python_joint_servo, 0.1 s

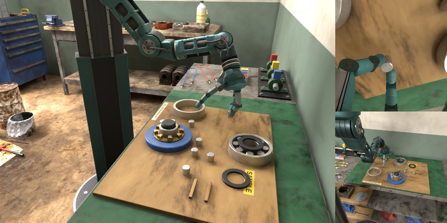R joints -57 31 70 -33 -77 -125, 406 400 79, 0 0 -100, -100 -4 0, 84, tips 0 -20 153, 97 56 136, -16 9 153. Torso joints 782. Base. Camera 1130 -70 502, -85 27 -46, 31 95 -1
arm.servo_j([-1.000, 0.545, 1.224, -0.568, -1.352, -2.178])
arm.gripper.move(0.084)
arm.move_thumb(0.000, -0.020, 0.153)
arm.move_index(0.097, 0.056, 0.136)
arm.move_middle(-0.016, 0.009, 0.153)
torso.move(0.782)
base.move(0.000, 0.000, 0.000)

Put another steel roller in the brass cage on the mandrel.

arm.servo_j([-0.944, 0.445, 1.462, -0.502, -1.414, -2.360])
arm.gripper.move(0.070)
arm.move_thumb(0.000, -0.013, 0.150)
arm.move_index(0.097, 0.057, 0.135)
arm.move_middle(-0.006, 0.003, 0.148)
